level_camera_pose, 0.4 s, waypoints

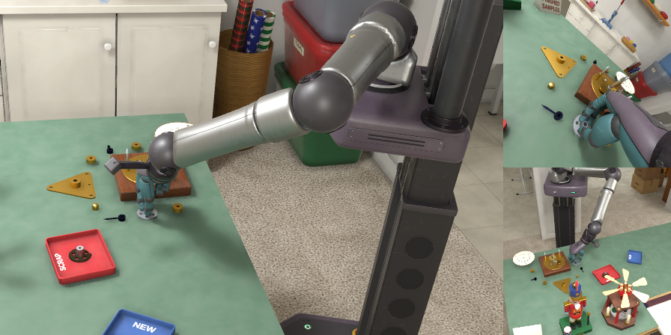R -126 958 1307, 0 100 0, -30 0 96, 5, tips 15 35 124, 24 54 125, 6 56 125, -10 41 65, -21 39 59. Base. Camera 977, 6 54 84, 99 -11 0
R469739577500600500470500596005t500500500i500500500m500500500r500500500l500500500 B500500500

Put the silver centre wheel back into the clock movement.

R468728582500600500470500596000t501516494i498493497m500493496r500500496l501501496
